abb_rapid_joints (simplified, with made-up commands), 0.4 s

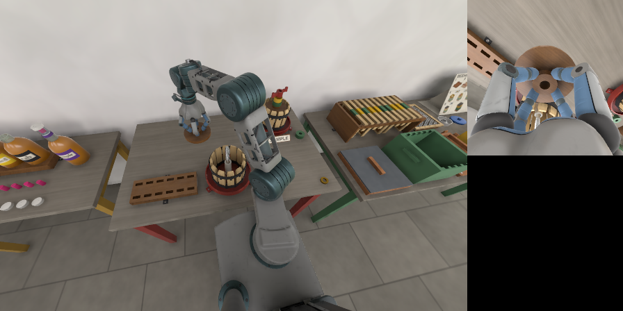R joints 8 -40 27 80 0 73 124, 594 210 219, 1 1 -100, -3 -100 -1, 40, tips 0 -30 156, 29 0 157, 0 29 157, -30 0 157. Torso joints 578. Base. Head -12 54. Camera 12 148 761, 58 -12 -81, -21 -98 0
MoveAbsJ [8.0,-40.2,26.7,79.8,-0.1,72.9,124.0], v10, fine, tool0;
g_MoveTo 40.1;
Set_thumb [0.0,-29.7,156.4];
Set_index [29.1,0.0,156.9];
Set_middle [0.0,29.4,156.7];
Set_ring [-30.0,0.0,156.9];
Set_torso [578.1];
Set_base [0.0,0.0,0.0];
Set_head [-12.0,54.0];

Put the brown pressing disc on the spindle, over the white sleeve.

MoveAbsJ [14.4,-48.0,6.2,94.7,-0.8,79.1,126.0], v300, fine, tool0;
g_MoveTo 25.5;
Set_thumb [0.0,-5.9,145.0];
Set_index [-5.9,0.0,136.4];
Set_middle [0.0,-4.8,137.1];
Set_ring [5.8,0.0,136.6];
